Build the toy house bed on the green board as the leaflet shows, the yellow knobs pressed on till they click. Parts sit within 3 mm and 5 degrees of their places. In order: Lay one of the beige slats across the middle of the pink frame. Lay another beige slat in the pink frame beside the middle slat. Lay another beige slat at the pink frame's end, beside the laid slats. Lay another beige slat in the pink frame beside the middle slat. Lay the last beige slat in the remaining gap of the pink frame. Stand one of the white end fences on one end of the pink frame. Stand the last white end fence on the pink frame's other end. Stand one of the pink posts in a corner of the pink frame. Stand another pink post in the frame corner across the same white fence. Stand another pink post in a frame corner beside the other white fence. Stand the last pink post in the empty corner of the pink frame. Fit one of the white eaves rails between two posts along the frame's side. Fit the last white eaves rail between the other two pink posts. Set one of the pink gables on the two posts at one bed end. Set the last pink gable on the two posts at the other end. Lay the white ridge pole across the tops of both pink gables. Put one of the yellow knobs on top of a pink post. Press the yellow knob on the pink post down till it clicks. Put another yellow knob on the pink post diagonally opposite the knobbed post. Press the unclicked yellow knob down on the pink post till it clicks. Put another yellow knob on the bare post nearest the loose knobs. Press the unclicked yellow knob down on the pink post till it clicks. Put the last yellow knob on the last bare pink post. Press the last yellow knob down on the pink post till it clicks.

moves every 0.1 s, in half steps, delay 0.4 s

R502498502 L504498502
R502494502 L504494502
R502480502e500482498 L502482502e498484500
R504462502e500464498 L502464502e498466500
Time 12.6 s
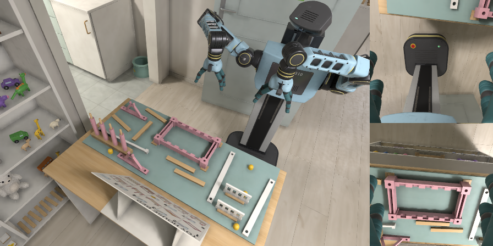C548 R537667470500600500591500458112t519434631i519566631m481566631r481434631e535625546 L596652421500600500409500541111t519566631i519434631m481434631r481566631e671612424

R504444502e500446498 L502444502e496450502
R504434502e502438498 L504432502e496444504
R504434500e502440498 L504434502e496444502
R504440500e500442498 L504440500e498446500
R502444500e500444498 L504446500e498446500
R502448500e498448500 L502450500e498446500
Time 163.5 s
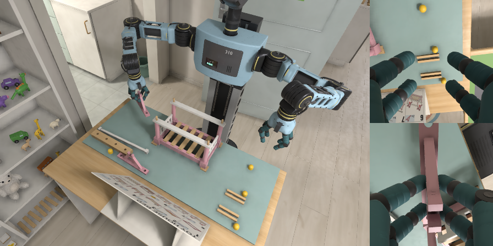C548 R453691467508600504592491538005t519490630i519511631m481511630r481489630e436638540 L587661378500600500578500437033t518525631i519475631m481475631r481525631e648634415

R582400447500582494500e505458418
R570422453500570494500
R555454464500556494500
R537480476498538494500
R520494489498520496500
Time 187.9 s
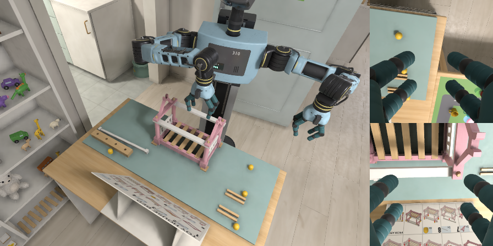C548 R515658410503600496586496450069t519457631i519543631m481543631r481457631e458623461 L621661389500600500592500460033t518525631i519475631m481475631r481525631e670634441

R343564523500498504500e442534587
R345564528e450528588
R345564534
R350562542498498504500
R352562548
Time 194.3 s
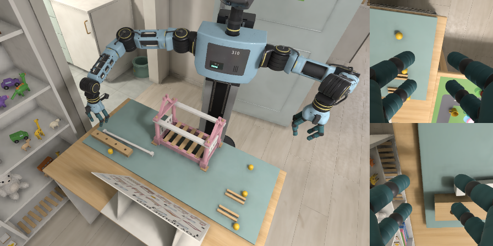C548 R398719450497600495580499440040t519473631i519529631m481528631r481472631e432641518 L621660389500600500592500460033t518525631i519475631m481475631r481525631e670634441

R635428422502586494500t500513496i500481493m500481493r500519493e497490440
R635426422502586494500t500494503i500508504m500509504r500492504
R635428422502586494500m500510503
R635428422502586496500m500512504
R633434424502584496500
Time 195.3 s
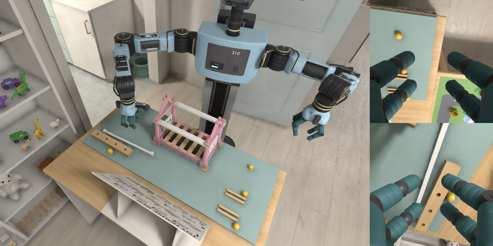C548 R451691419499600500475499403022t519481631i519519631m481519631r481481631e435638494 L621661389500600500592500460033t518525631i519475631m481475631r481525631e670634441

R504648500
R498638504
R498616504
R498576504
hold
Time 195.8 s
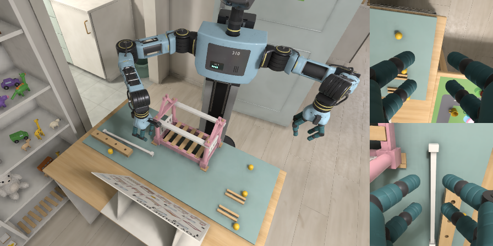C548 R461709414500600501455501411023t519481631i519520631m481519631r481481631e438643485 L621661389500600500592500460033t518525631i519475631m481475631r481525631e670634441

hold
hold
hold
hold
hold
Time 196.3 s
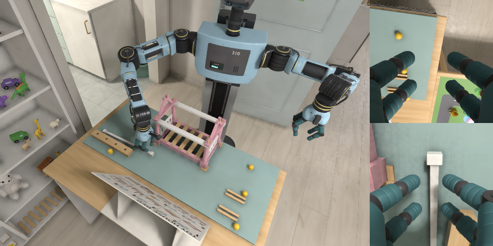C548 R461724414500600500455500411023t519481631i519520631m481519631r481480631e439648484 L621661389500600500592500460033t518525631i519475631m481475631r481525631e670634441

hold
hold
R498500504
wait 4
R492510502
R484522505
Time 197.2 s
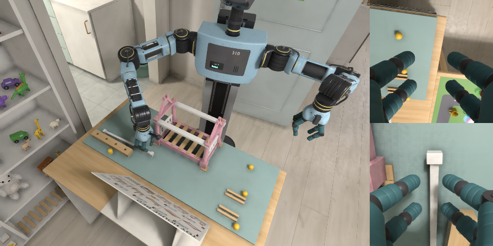C548 R461724414500600500455500411023t519481631i519520631m481519631r481480631e439648485 L621661389500600500592500460033t518525631i519475631m481475631r481525631e670634441

R476530507
R474534509
R480534507498502500500
R490534504
R498528502
R500520502
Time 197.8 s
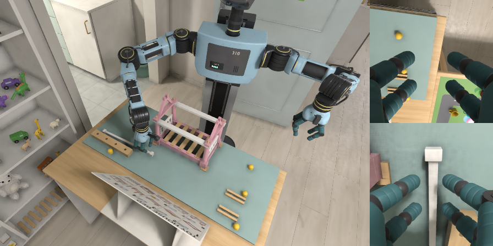C548 R458728414500600500455500411023t519481631i519520631m481519631r481480631e439650485 L621661389500600500592500460033t518525631i519475631m481475631r481525631e670634441

hold
hold
hold
Rt500505500i500494500m500495500r500506500
hold
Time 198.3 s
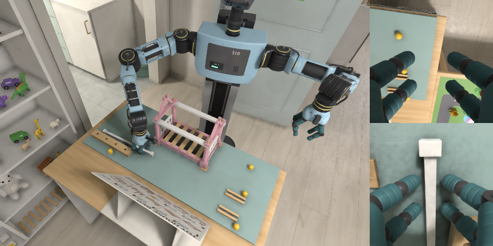C548 R456734415500600500455500411023t519481631i519520631m481519631r481481631e440652485 L621661389500600500592500460033t518525631i519475631m481475631r481525631e670634441

Rt500505500
Rt500505500i500494500m500495500r500506500
Rt500505500i500495500m500495500r500506500
Rt500502500i500498500m500498500r500504499
Rt500511495i500483492m500484493r500519491
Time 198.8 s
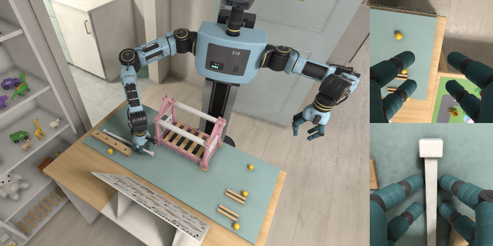C548 R456734415500600500454500411012t519486631i519514631m481515631r481484632e440652485 L621661389500600500592500460033t518525631i519475631m481475631r481525631e670634441

Rt500521488i500469480m500471482r500531481
R500496502t500522487i500467478m500468479r500532479
R500468502t500520489i500469480m500470481r500530482e496482500
R500436502t500521488i500467478m500469479r500531480
R500398502t500523487i500464475m500466476r500534477
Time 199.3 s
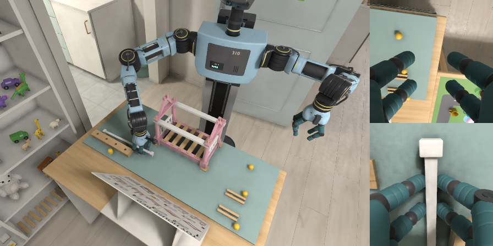C548 R456734415500600500454500411006t519489630i519511631m481511631r481489631e440652485 L621661389500600500592500460033t518525631i519475631m481475631r481525631e670634441

R502374502t500523486i500464474r500534476
R500354502i500464473m500465475r500535476
R504346502
R518346503t500524486i500463472m500465474r500535475e496452500
R540352504t500525485i500462471m500463472r500537473e499454488
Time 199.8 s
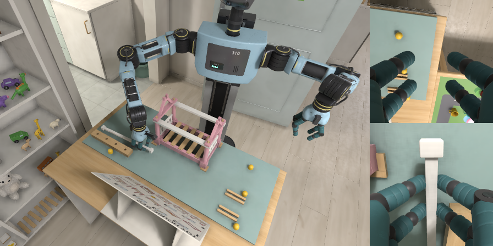C548 R456721415500600499454499411005t519489630i519511631m481511630r481489630e438646487 L621661389500600500592500460033t518525631i519475631m481475631r481525631e670634441

R570366503502500502500t500526484i500461470m500462471r500538472e509454476
R598380504504502502500i500461469
R618396503
R630408505
R638418506502502502500
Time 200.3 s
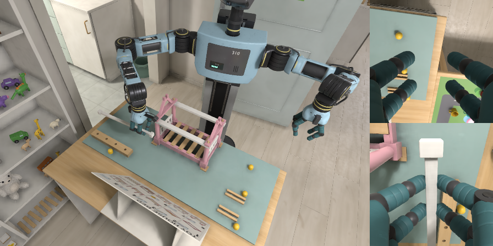C548 R461691415500600499454499411005t519489630i519510630m481510630r481489630e437637488 L621660389500600500592500460033t518525631i519475631m481475631r481525631e670634441

R642424506
R646428506502504500500e559462419
R646432506502504500500e569458419
R648438506e579454421
R650446508502502500500
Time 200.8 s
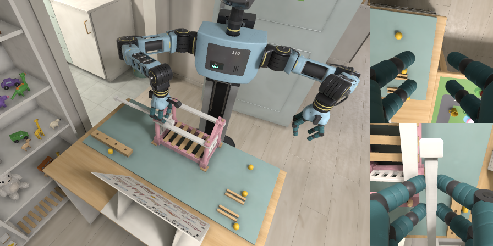C548 R487672416498600500453499412005t519489630i519510630m481510630r481489630e443630476 L621661389500600500592500460033t518525631i519475631m481475631r481525631e670634441

R652462508502502500500
R648480508500502500500
R618514507500502500500
R580538505
R540540504
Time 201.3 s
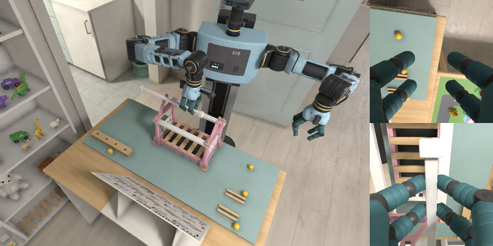C548 R517660417497600501451500413005t519489630i519510630m481510630r481489630e459622460 L621661389500600500592500460033t518525631i519475631m481475631r481525631e670634441

hold
hold
hold
hold
R500506502498502496500
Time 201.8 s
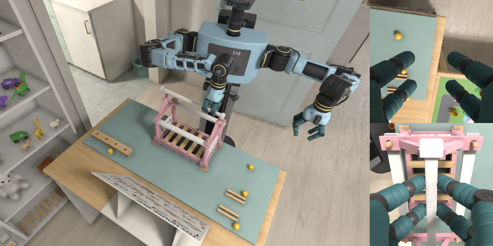C548 R534664417497600501450500413005t519489630i519510630m481510630r481489630e470622453 L621661389500600500592500460033t518525631i519475631m481475631r481525631e670634441

R500514500498502492500
R498518500
R498518500
R498514502
R500512502
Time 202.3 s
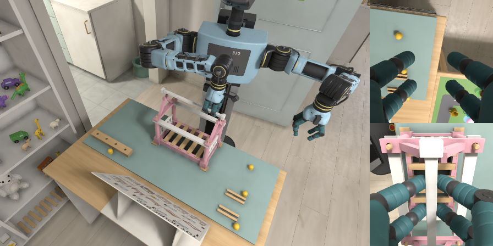C548 R534666417499600501449500414005t519489630i519510630m481510630r481489630e469623453 L621661389500600500592500460033t518525631i519475631m481475631r481525631e670634441

R500512502
R498510502
R498508504
hold
hold
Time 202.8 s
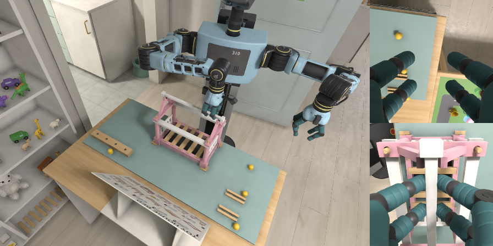C548 R534669417500600500449501414005t519489630i519510630m481510630r481489630e468625453 L621661389500600500592500460033t518525631i519475631m481475631r481525631e670634441

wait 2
R498498502
R498500502
R498504502
R498508502
R498510504
Rt500525485i500461468m500462470r500537473
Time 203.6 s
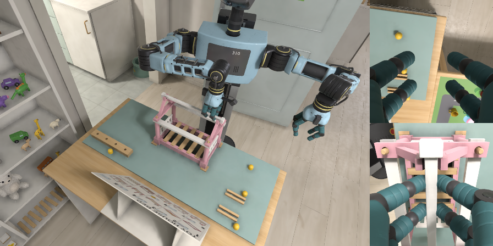C548 R534670417500600500450501414005t519489630i519510630m481510630r481489630e468626454 L621661389500600500592500460033t518525631i519475631m481475631r481525631e670634441

hold
hold
R500500502
hold
hold
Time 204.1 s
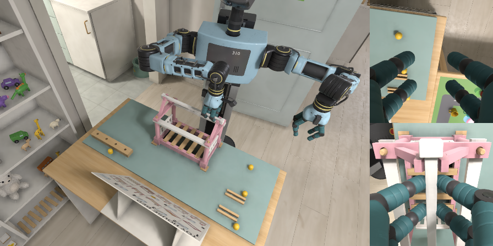C548 R534671417500600501449501414005t519489630i519510630m481510630r481489630e468626453 L621661389500600500592500460033t518525631i519475631m481475631r481525631e670634441

Rt500520489i500468478m500469479r500530481
Rt500507497i500488494m500488494r500511495
Rt500499500i500501500m500501500r500499500
Rt500497500i500503500m500503500r500497500
Rt500495500i500505500m500505500r500495500
Rt500487500i500513500m500513500r500487500
Rt500488501i500513500
Rt500492501i500509500m500509500r500491500
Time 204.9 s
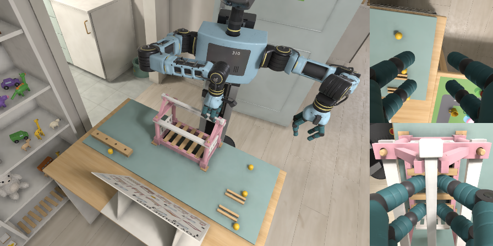C548 R534672417500600501449501414011t519486630i519513631m481513630r481486631e468626453 L621661389500600500592500460033t518525631i519475631m481475631r481525631e670634441

Rr500497500
hold
R496494502
R492472502498502500500
R478448503498508500500e492472510
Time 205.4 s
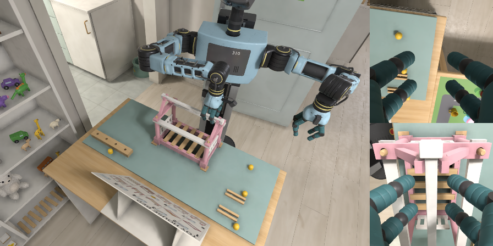C548 R534672417500600500449501414034t519475631i519525631m481525630r481475631e468626453 L621661389500600500592500460033t518525631i519475631m481475631r481525631e670634441

R442440500494522502500e467470527
R400450498492538504500e442474546
R366480496490550504500
R348508494488556504500
R344532495488558502500
R346546496488558502500
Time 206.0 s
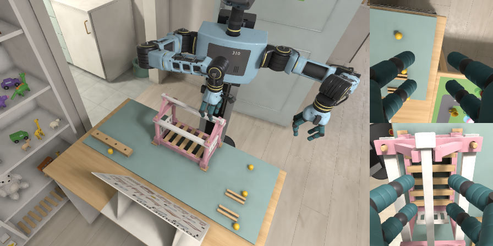C548 R527663416499600498441498419034t519475631i519525631m481525630r481475631e463622457 L622661389499600500592501460033t518525631i519475631m481475631r481525631e670634441

R350554496488556502500
R350560496486556503500
R352566496486556503500e449528582
R352570496486556501500
R354572496486554501500
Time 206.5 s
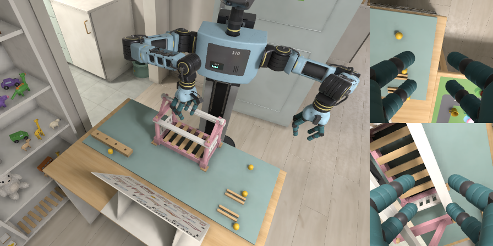C548 R499667414496600491416492446034t519475631i519525631m481525630r481475631e445627473 L621661389500600500592500460033t518525631i519475631m481475631r481525631e670634441

R354574494484554499500
R356576494484552499500
R356576496482552499500
R358580496482552497500
R360582496482552497500
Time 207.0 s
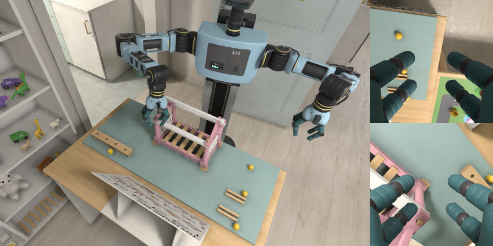C548 R469681412492598484402489483034t519475631i519525631m481525630r481475631e436633489 L621661389500600500592500460033t518525631i519475631m481475631r481525631e670634441

R364586496482550497500
R366592496482548497500e498522510
R374600497484546495500e502524500
R384604499484542495500e504524490
R412602500486532497500
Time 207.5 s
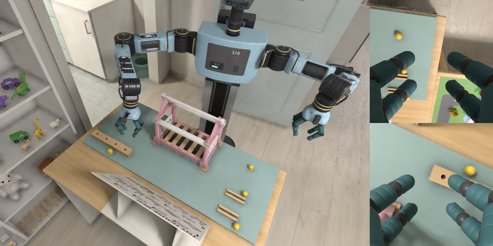C548 R440697410488597477402492520034t519475631i519525631m481525630r481475631e434639499 L621660389500600500592500460033t518525631i519475631m481475631r481525631e670634441

R444590500490520500500
R472560501
R490532502
R498512502
hold
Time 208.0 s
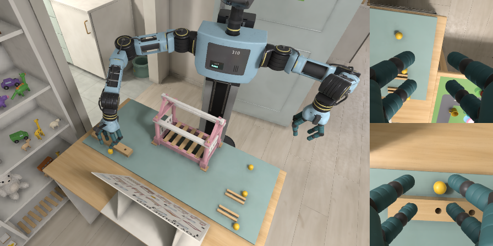C548 R417717409484595472412500548034t519475631i519525631m481525630r481475631e434644497 L621661389500600500592500460033t518525631i519475631m481475631r481525631e670634441

hold
hold
hold
hold
R502498500
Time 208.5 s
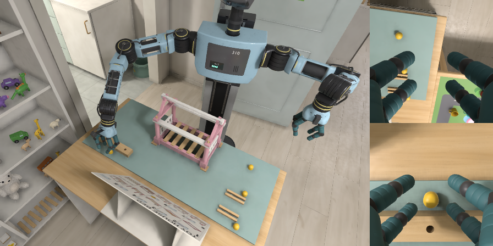C548 R414723409483594471414500550034t519475631i519525631m481525630r481475631e435646496 L621660389500600500592500460033t518525631i519475631m481475631r481525631e670634441

hold
hold
R502498502
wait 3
R498520502
R498540500
R498548500498500498500
R500542500
R500530502
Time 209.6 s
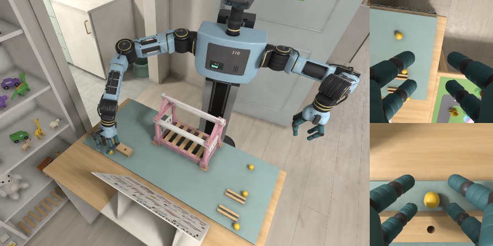C548 R414725408483594471414500550034t519475631i519525631m481525630r481475631e435646496 L621660389500600500592500460033t518525631i519475631m481475631r481525631e670634441

R500520502
hold
hold
hold
R502498502
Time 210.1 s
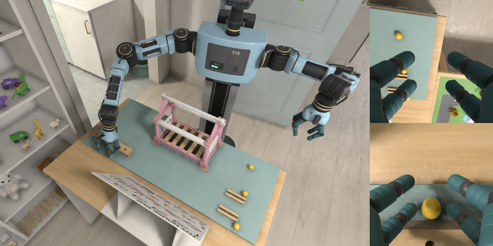C548 R414732408483594470414501550034t519475631i519525631m481525630r481475631e436649494 L621661389500600500592500460033t518525631i519475631m481475631r481525631e670634441

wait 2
Rt500505500i500496500m500491500r500504500
hold
Rt500505500i500496500m500496500r500504500
Rt500505500i500496500m500496500r500504500
Rt500504500i500496500r500504500
Ri500496500r500504500
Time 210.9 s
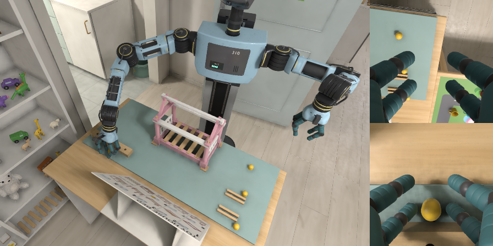C548 R414732408483594470414501550029t519478631i519523631m481520631r481478631e436649494 L621661389500600500592500460033t518525631i519475631m481475631r481525631e670634441

Rt500502499i500497499m500497499r500503499
Rt500507497i500488496m500487496r500513496
R502484502502498502500t500513494i500480491m500479490r500522490
R508456504504492502500t500513495i500480491m500477490r500523490
R520424509510474506500t500507497i500488495m500479491r500521491
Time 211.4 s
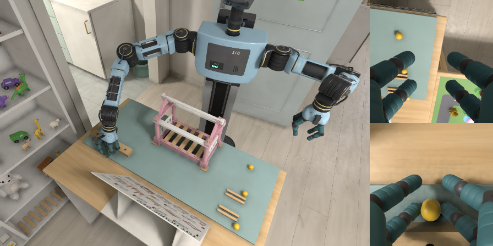C548 R414732408483594470414501550019t519483631i519518631m481518631r481481631e436649494 L621661389500600500592500460033t518525631i519475631m481475631r481525631e670634441

R539400516518450509500t500491504i500512506m500501501r500501501
R553394522526428511500
R561400523530416511500m500501501r500502501e494464508
R565412525530410509500i500506502e496468504
R567420525530406507500m500498500r500504499e498470498
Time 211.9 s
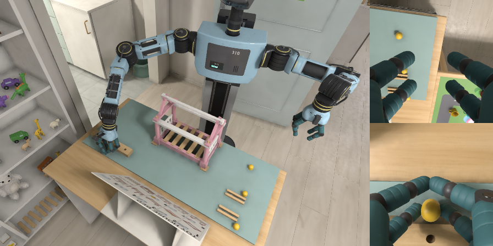C548 R416725409484595472410498543000t519493627i519505626m481516630r481482630e435646497 L621661389500600500592500460033t518525631i519475631m481475631r481525631e670634441

R567426525528404505500r500504499
R565430525528404503500r500504499
R565434527526404501500m500497499r500504499
R567436527526404497500m500496499
R567438527524404495500r500504499
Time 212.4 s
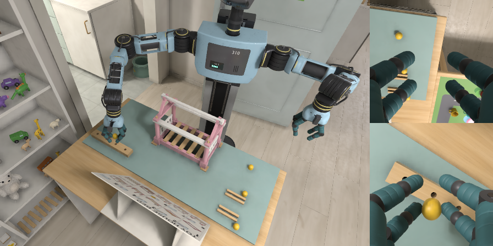C548 R428706414490598483402487484016t519484631i519516631m481519632r481482632e434639499 L621661389500600500592500460033t518525631i519475631m481475631r481525631e670634441

R567442525524404493500m500495499
R567442525522404489500
R567444525519404487500m500495498r500505498e507480476
R567446525517404483500m500494498
R567448527517404483500
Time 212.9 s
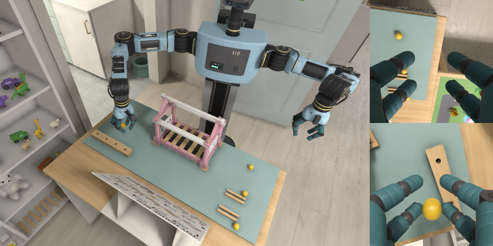C548 R442693419497600496435495425017t519484631i519517631m481519632r481482632e434636497 L621661389500600500592500460033t518525631i519475631m481475631r481525631e670634441

R567450527515404479500
R567452527513404477500m500494498
R567456525511406474500r500506498
R565460525511406472500m500493498
R565468525509406470500
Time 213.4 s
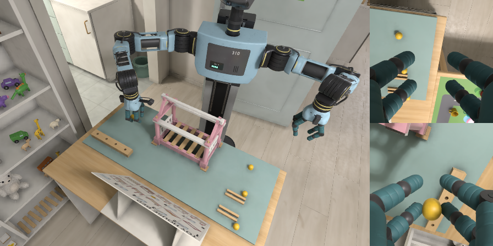C548 R455682425505599509497509401017t519484631i519517631m481518632r481482631e435633493 L621661389500600500592500460033t518525631i519475631m481475631r481525631e670634441

R565478525507408468500e511494472
R561498523507418470500m500493498r500507498
R547522520505436474500
R533534515503456482500m500492498
Rr500507497
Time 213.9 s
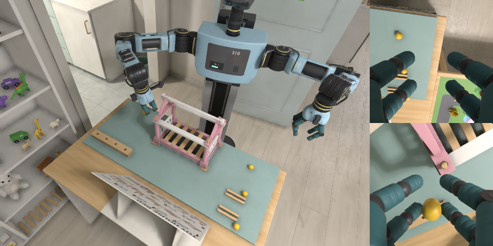C548 R469674430512597522561511421017t519484631i519517631m481518631r481482631e437632488 L621661389500600500592500460033t518525631i519475631m481475631r481525631e670634441

Rm500492497
Rr500508497
Rm500492497
hold
Rm500492497
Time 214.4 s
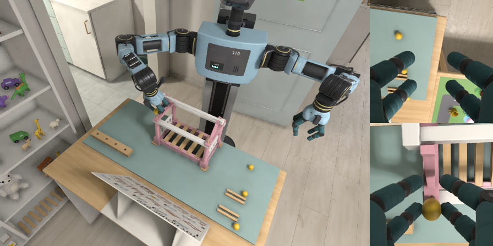C548 R477677433516594530586502449017t519484631i519517631m481518632r481482631e438634486 L621661389500600500592500460033t518525631i519475631m481475631r481525631e670634441

hold
R498500504r500509497
hold
Rm500491498
hold
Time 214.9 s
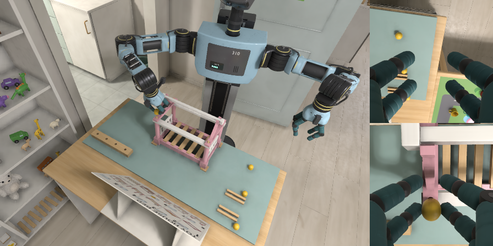C548 R477678433516594530586501450017t519484631i519517631m481517631r481482631e438634486 L621661389500600500592500460033t518525631i519475631m481475631r481525631e670634441

R500500502r500510498
Rm500491497
hold
Rr500510497
hold
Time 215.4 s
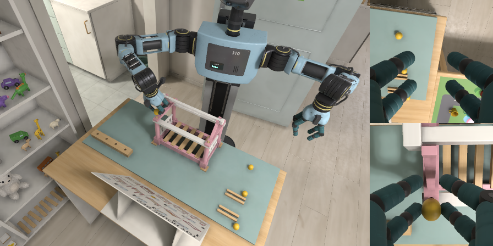C548 R477678433516594530586501449017t519484631i519517631m481517632r481482631e437634486 L621661389500600500592500460033t518525631i519475631m481475631r481525631e670634441

R500502502r500511496
R500516504m500490496
R500530504
R500534504
R500528502r500511496
R500522502
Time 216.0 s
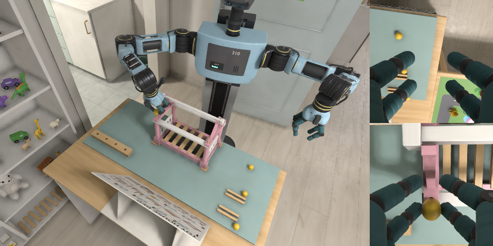C548 R477678433516594530586501449017t519484631i519517631m481517631r481483632e437634486 L621661389500600500592500460033t518525631i519475631m481475631r481525631e670634441

R500516502
hold
Rm500489496r500511495
hold
hold
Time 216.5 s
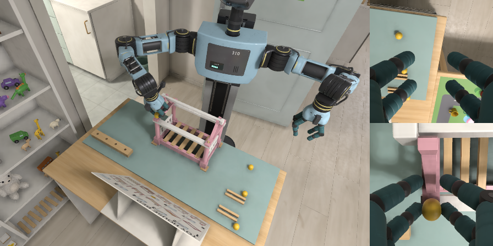C548 R477684433516594531586501449017t519484631i519517631m481517631r481483632e437636487 L621661389500600500592500460033t518525631i519475631m481475631r481525631e670634441

Rt500492500i500507500m500510500r500491500
Rm500512500r500486501
Rm500511499r500485501
Rm500506500r500492501
Rm500499500r500501500
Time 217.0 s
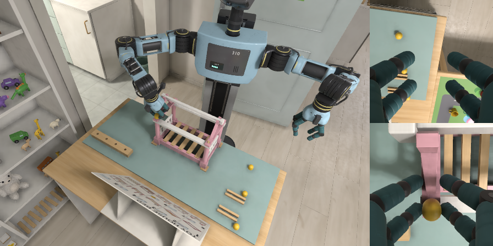C548 R477685433516594530586501449017t519484631i519517631m481517631r481483631e437636487 L621661389500600500592500460033t518525631i519475631m481475631r481525631e670634441

Ri500501500m500497501r500505500
Rm500496500r500506499
hold
hold
R500488504r500501500
